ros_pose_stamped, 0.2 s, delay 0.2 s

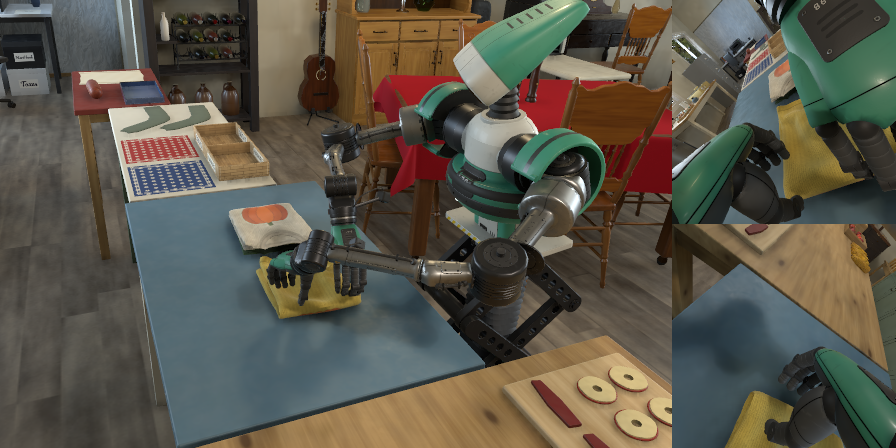R 424 36 871, -1 -15 -99, 10 98 -15, 46, tips 15 17 124, 21 78 125, 4 77 126, -13 78 122, -28 80 110. L 557 31 871, 1 -16 -99, -10 98 -16, 47, tips 15 -16 124, 21 -78 125, 4 -78 125, -13 -78 122, -28 -80 109. Base. Camera 914 1053 1596, -36 -82 -46, -92 38 4
right_pose: {position: {x: 0.4242, y: 0.0360, z: 0.8708}, orientation: {x: -0.051, y: -0.996, z: 0.075, w: 0.002}}
right_gripper: {position: 0.0458}
right_thumb: {thumb_x: 0.0149, thumb_y: 0.0166, thumb_z: 0.1245}
right_index: {index_x: 0.0215, index_y: 0.0778, index_z: 0.1252}
right_middle: {middle_x: 0.0042, middle_y: 0.0770, middle_z: 0.1255}
right_ring: {ring_x: -0.0129, ring_y: 0.0776, ring_z: 0.1220}
right_little: {little_x: -0.0277, little_y: 0.0801, little_z: 0.1096}
left_pose: {position: {x: 0.5574, y: 0.0307, z: 0.8708}, orientation: {x: -0.048, y: 0.996, z: -0.078, w: 0.000}}
left_gripper: {position: 0.0470}
left_thumb: {thumb_x: 0.0153, thumb_y: -0.0162, thumb_z: 0.1245}
left_index: {index_x: 0.0214, index_y: -0.0781, index_z: 0.1252}
left_middle: {middle_x: 0.0041, middle_y: -0.0783, middle_z: 0.1252}
left_ring: {ring_x: -0.0129, ring_y: -0.0782, ring_z: 0.1217}
left_little: {little_x: -0.0275, little_y: -0.0804, little_z: 0.1091}
base: {forward: 0.0000, left: 0.0000, turn_left: 0.000}

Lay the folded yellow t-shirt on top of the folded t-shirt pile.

right_pose: {position: {x: 0.4239, y: 0.0370, z: 0.8393}, orientation: {x: -0.047, y: -0.995, z: 0.088, w: 0.003}}
right_gripper: {position: 0.0394}
right_thumb: {thumb_x: 0.0154, thumb_y: 0.0213, thumb_z: 0.1240}
right_index: {index_x: 0.0210, index_y: 0.0738, index_z: 0.1252}
right_middle: {middle_x: 0.0042, middle_y: 0.0751, middle_z: 0.1250}
right_ring: {ring_x: -0.0130, ring_y: 0.0758, ring_z: 0.1220}
right_little: {little_x: -0.0277, little_y: 0.0777, little_z: 0.1096}
left_pose: {position: {x: 0.5599, y: 0.0281, z: 0.8388}, orientation: {x: -0.050, y: 0.995, z: -0.091, w: 0.000}}
left_gripper: {position: 0.0404}
left_thumb: {thumb_x: 0.0153, thumb_y: -0.0209, thumb_z: 0.1240}
left_index: {index_x: 0.0209, index_y: -0.0746, index_z: 0.1252}
left_middle: {middle_x: 0.0041, middle_y: -0.0753, middle_z: 0.1252}
left_ring: {ring_x: -0.0129, ring_y: -0.0756, ring_z: 0.1217}
left_little: {little_x: -0.0275, little_y: -0.0777, little_z: 0.1089}
base: {forward: 0.0002, left: 0.0000, turn_left: 0.000}
